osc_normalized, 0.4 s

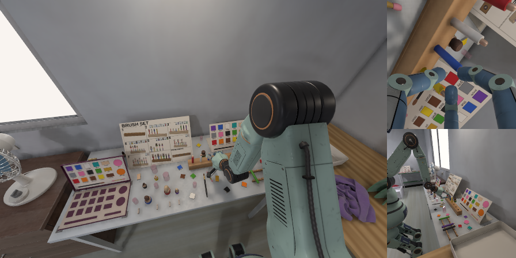R 485 -10 96, 78 8 -62, 62 7 79, 19, tips 0 -17 146, 16 8 147, -15 9 146. Base. Camera 55 193 730, 73 -15 -67, -20 -98 0

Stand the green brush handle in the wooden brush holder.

[-0.121, -0.274, 0.028, -0.180, 0.413, -0.046, 0.73, 0.000, 0.000, 0.000, 0.000, 0.000, 0.000, 0.000, 0.000, 0.000, 0.000, 0.000, 0.000]
